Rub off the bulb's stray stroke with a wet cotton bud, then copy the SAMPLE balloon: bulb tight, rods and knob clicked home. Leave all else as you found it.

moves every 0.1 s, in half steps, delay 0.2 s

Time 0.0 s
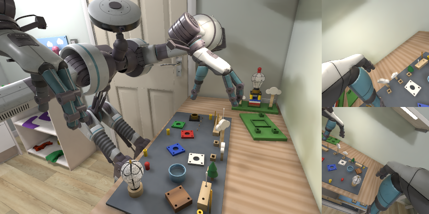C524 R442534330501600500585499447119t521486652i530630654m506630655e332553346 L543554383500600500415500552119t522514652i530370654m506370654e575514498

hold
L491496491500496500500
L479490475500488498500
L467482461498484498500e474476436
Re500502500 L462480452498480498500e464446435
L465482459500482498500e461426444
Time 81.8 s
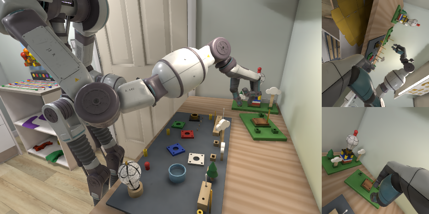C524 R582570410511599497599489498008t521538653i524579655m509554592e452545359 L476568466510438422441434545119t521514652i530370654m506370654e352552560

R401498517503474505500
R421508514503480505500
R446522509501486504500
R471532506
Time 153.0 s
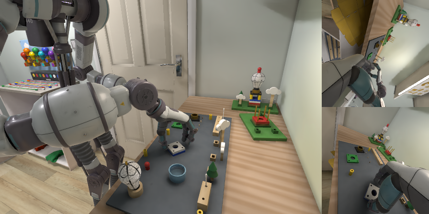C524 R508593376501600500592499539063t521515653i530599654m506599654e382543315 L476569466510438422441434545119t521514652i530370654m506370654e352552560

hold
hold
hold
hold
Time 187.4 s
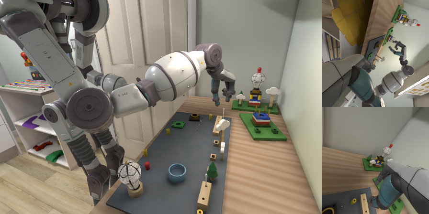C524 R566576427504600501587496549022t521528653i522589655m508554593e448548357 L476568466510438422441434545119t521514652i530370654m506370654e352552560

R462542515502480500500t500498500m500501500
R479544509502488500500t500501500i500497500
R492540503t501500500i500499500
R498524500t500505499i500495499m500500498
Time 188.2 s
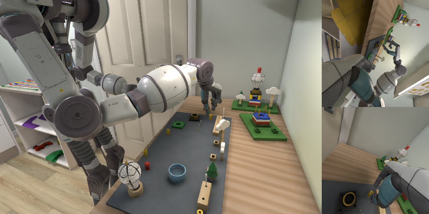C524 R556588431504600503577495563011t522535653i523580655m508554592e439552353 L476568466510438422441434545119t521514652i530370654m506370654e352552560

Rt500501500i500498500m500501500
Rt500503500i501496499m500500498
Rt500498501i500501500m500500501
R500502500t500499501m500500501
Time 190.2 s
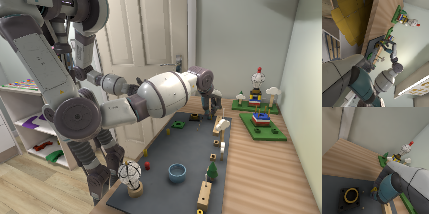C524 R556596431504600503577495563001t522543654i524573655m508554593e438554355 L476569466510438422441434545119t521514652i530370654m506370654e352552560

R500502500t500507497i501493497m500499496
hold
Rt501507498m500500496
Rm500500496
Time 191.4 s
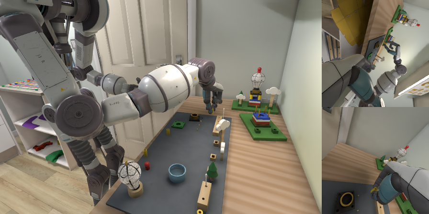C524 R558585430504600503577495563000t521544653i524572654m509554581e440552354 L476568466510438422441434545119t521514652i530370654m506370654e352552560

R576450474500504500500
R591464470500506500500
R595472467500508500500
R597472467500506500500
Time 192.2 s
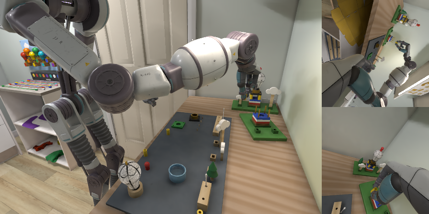C524 R592567419503600504582495557000t521544653i524572654m509555579e464534360 L476568466510438422441434545119t521514652i530370654m506370654e352552560

R528528490
R511530495
R500518500
hold
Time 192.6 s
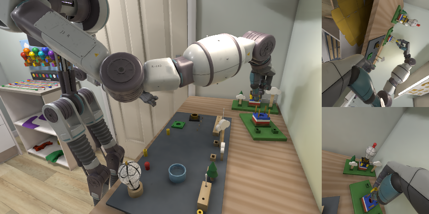C524 R601569415504600503583495555000t521544653i524572654m509555579e472528366 L476569466510438422441433545119t521514652i530370654m506370654e352552560

R500500500
hold
hold
hold
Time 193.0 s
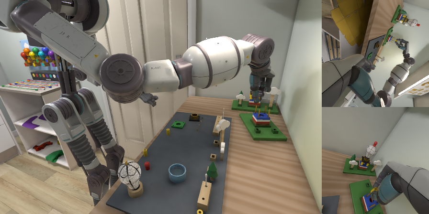C524 R601571415504600503583495555000t521544653i524572654m509555579e471529366 L476568466510438422441434545119t521514652i530370654m506370654e352552560

hold
R498502500
R498508500500502498500
R498510500
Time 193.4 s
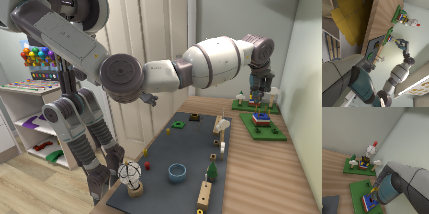C524 R601571415504600503583495555000t521544653i524572654m509555579e471529366 L476569466510438422441434545119t521514652i530370654m506370654e352552560

R498512500500500498500
R500510500
R500512500
R500510502
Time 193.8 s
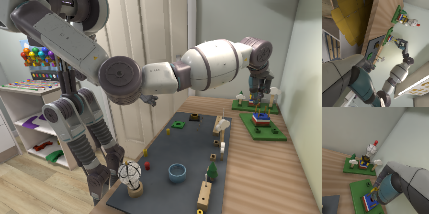C524 R601573415506600503583494555000t521544653i524572654m509555579e470530366 L476568466510438422441434545119t521514652i530370654m506370654e352552560

R500510500
R500512500
R500512500
R500510500
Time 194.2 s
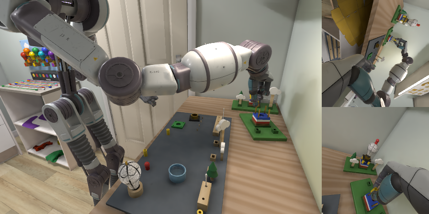C524 R601575415506600503583494555000t521544653i524572654m509555579e470531366 L476569466510438422441434545119t521514652i530370654m506370654e352552560

R500510500
R500510500
R500512500
R500512500
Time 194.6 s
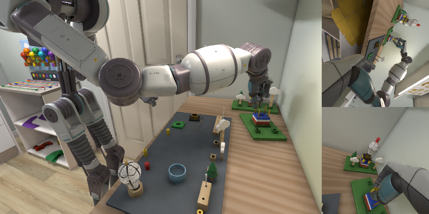C524 R601577415506600503583494555000t521544653i524572654m509555579e469532367 L476568466510438422441434545119t521514652i530370654m506370654e352552560

R500512500
R500512500
R500510500
R500510500
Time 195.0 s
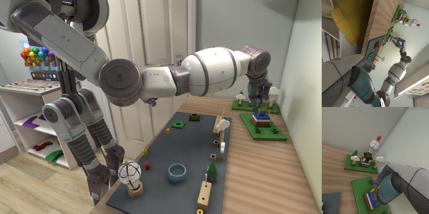C524 R601580415506600503583494555000t521544653i524572654m509555579e469532367 L476569466510438422441434545119t521514652i530370654m506370654e352552560

R500512500
R500512500
R500512500
R500508500
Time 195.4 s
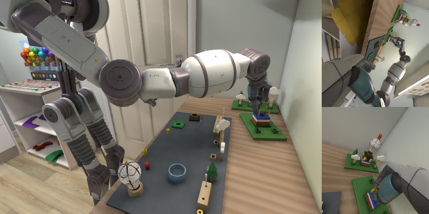C524 R601582415506600503583494555000t521544653i524572654m509555579e469533368 L476569466510438422441434545119t521514652i530370654m506370654e352552560

hold
hold
hold
hold
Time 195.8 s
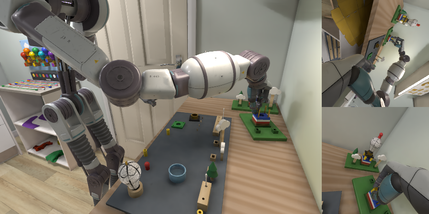C524 R601583415506600503583494555000t521544653i524572654m509555579e469533368 L476568466510438422441434545119t521514652i530370654m506370654e352552560

Rt501503499i500497499
R500500498t500499500i500499500
Ri500501500
R500500500
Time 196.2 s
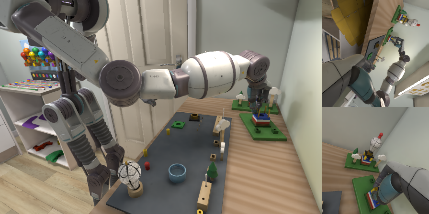C524 R601583415506600503583494555000t521544653i524573654m509555579e469533368 L476569466510438422441434545119t521514652i530370654m506370654e352552560

Rt500499500i500501500
Ri500501500
Rt500494500i499505500m500500501
Ri499506500m500497504
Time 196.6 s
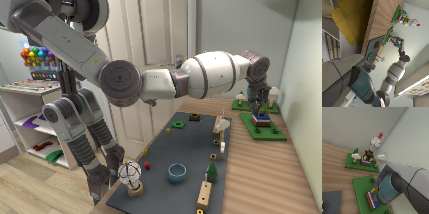C524 R601583415506600503583494555002t521542653i524574655m509555579e469533368 L476569466510438422441434545119t521514652i530370654m506370654e352552560

Rm500499509
Rm500499507
hold
Rm500500503
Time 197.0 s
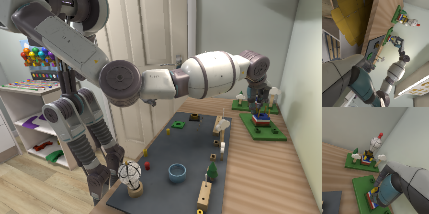C524 R601583415506600503583494555009t521537653i523580655m509553585e469533368 L476568466510438422441434545119t521514652i530370654m506370654e352552560

Rm500500503
hold
Rm500500503
hold
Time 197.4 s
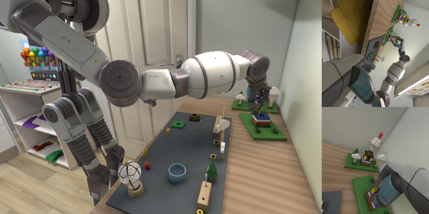C524 R601583415506600503583494555010t521536653i523580655m509553589e469533368 L476569466510438422441434545119t521514652i530370654m506370654e352552560

R498486500m500501502
R498464500m500501502
R478450497
R446454493e464514451
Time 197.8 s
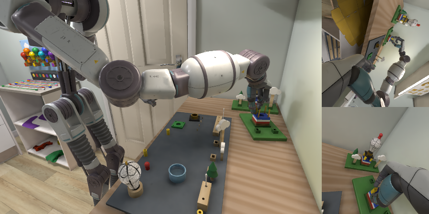C524 R601581415506600503583494555010t521536653i523580655m509553592e469533368 L476569466510438422441433545119t521514652i530370654m506370654e352552560

R415474488e440532435
R397490486502502500500
R387506487502502502500
R385510486
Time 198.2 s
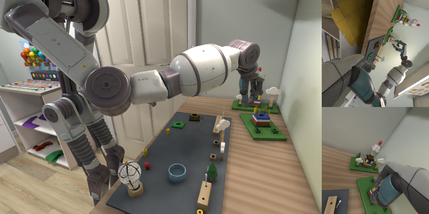C524 R589573414507600502584493554010t521536653i523580655m509554593e462536359 L476569466510438422441434546119t521514652i530370654m506370654e352552560

R387508487
R385512484500502502500
R385514484
R385512486
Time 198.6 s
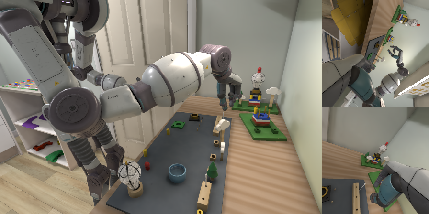C524 R565575411507600502584493554010t521536653i523580655m509554593e444545347 L476569466510438422441434545119t521514652i530370654m506370654e352552560

R385512486501500504500
R385512486
R385512484499502504500
R385512484
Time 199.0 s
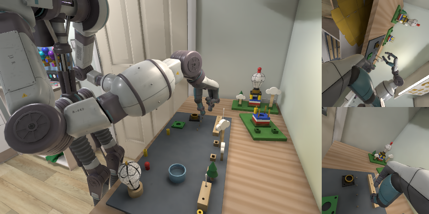C524 R542577408506600503585493553010t521536653i523580655m509554593e424550337 L476569466510438422441434545119t521514652i530370654m506370654e352552560

R385512486
R387512487502502502500
R397516486
R415524488
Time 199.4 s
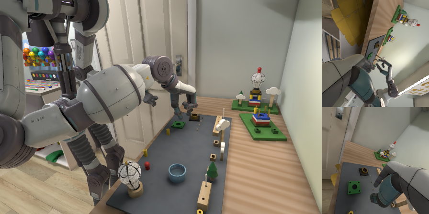C524 R518579405506600502585494552010t521536653i523580655m509554593e404551328 L476569466510438422441434545119t521514652i530370654m506370654e352552560

R445532492
R474538496
R492532499
R500516500
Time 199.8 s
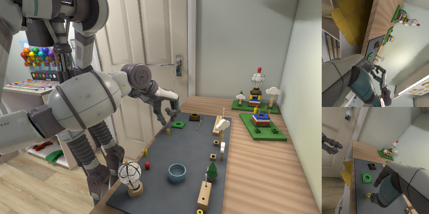C524 R502585403505600503586494551010t521536653i523580655m509554593e387549322 L476568466510438422441434545119t521514652i530370654m506370654e352552560

hold
hold
hold
hold
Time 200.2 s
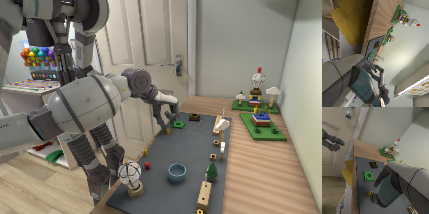C524 R502588403505600502586495551010t521536653i523580655m509554593e385550323 L476568466510438422441434545119t521514652i530370654m506370654e352552560

R500520500
R500538500498500500500
R500544500
R500532500
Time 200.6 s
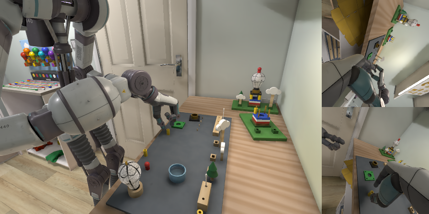C524 R502590403505600502586495551010t521536653i523580655m509554593e385550323 L476569466510438422441434545119t521514652i530370654m506370654e352552560

R500518500
hold
hold
hold
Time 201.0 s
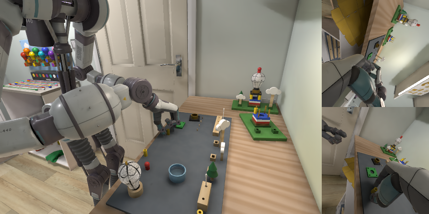C524 R502596403505600502586495551010t521536653i523580655m509554593e384551324 L476569466510438422441434545119t521514652i530370654m506370654e352552560

Rt500502500i500497500
Rt500504500i500496500
Ri500496500
Rt500503500i500495500
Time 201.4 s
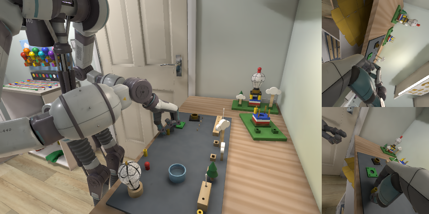C524 R502596403505600502586495551008t521537653i523579655m509554593e384551324 L476569466510438422441434545119t521514652i530370654m506370654e352552560

Rt500503500i500496500
Rt500503500i500495500
Rt500503500i501495500
Rt501500500i500498500
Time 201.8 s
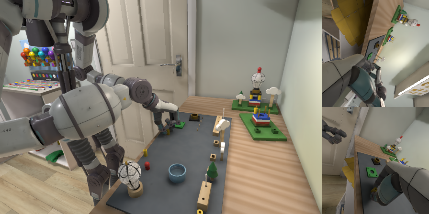C524 R502596403505600502586495551002t521541653i524574655m509554593e384551324 L476569466510438422441434545119t521514652i530370654m506370654e352552560

Rt501504499i501496498m500500498
Rt501506498i501494497m500499496
Ri501495498
Rt501507498i501494498m500500496
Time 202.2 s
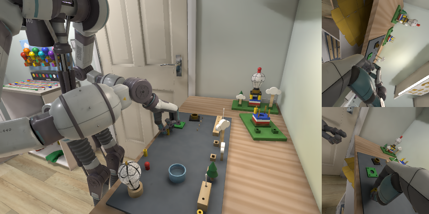C524 R502596403505600502586495551001t521542653i524571655m509554592e384551324 L476569466510438422441434545119t521514652i530370654m506370654e352552560

Ri501494499m500500496
Rm500500496
Rm500500496
R502488500
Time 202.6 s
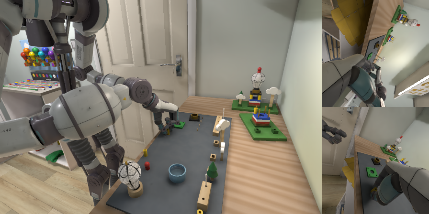C524 R502596403505600502586495551000t521543653i524571655m509554587e384551324 L476569466510438422441434545119t521514652i530370654m506370654e352552560

R504466501m500500496
R524452501
R556456502m500501497
R585466501
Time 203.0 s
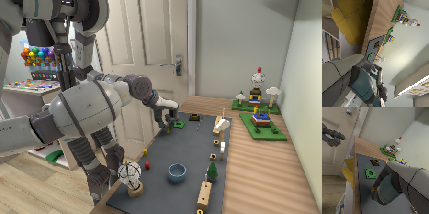C524 R503592403505600502586495551000t521543653i525571655m509554582e384551324 L476568466510438422441434546119t521514652i530370654m506370654e352552560

R603472502
R609474503m500501498
R609474503
R609474501
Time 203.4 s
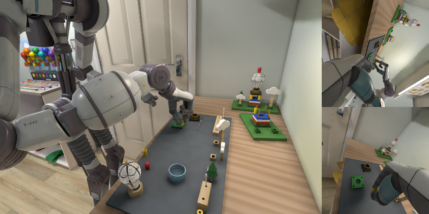C524 R521585403504600502586495551000t521543653i525571655m509555580e400551327 L476569466510438422441434545119t521514652i530370654m506370654e352552560

R609474501
R609476501
R609476503
R609476503
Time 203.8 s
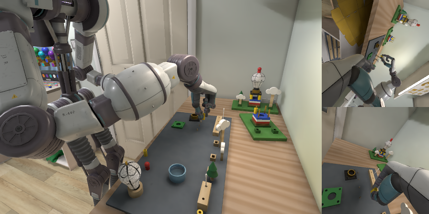C524 R543579404504600502586496551000t521543653i525571655m509555578e420550334 L476568466510438422441434545119t521514652i530370654m506370654e352552560

R609476503
R609476503
R609474501
R609474501
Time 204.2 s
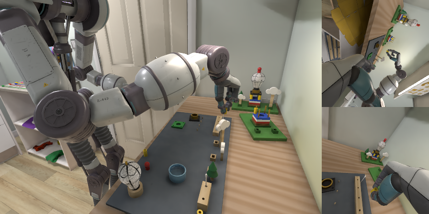C524 R566574404504600502586496551000t521543653i525571655m509555578e439545342 L476569466510438422441434545119t521514652i530370654m506370654e352552560

R611476501
R611476503
R611474503
R599484501
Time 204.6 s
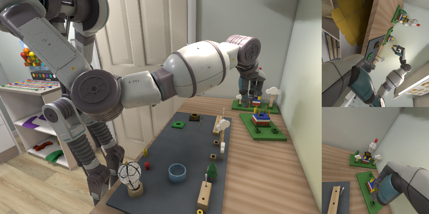C524 R589569404503600502586496551000t521543653i525571655m509555578e458536352 L476569466510438422441434545119t521514652i530370654m506370654e352552560

R579500501
R551518499
R525528497
R506528497
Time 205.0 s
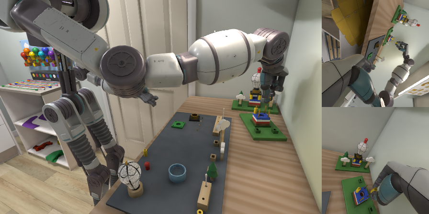C524 R607567405503600502586496551000t521543653i525571655m509555578e474524364 L476569466510438422441433546119t521514652i530370654m506370654e352552560

hold
R498504498500502498500
hold
hold
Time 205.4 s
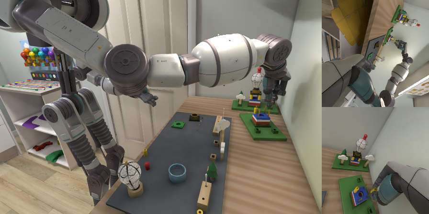C524 R609571404505600502586495551000t521543653i525571655m509555578e475523367 L476568466510438422441434545119t521514652i530370654m506370654e352552560

hold
hold
R500500500t502506499
hold
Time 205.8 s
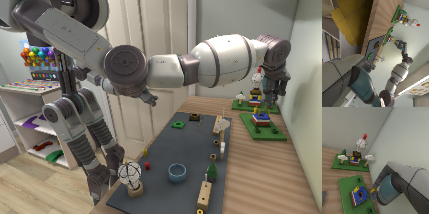C524 R609571404505600502586495550000t521543653i525571655m509555578e475524366 L476569466510438422441434545119t521514652i530370654m506370654e352552560

R500502500500500498500
R498506500501500496500
R498510500501500494500
R498512498
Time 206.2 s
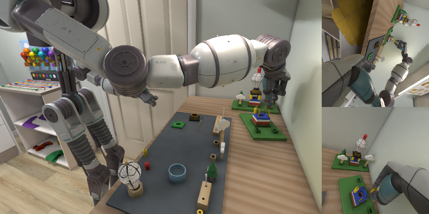C524 R609572404506600502586494550000t522543653i525571655m509555578e475524366 L476568466510438422441434546119t521514652i530370654m506370654e352552560

R500512498501500496500
R500512500
R500512502
R500512502
